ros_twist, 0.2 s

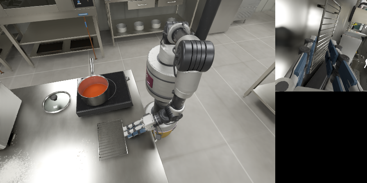R 370 336 893, 91 -1 -42, 42 0 91, 28. Camera 397 643 1604, -15 -62 -77, -97 24 0

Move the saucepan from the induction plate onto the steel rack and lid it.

twist: {linear: {x: 0.035, y: 0.001, z: -0.032}, angular: {x: 0.00, y: 0.00, z: 0.00}}
gripper: {position: 0.028}
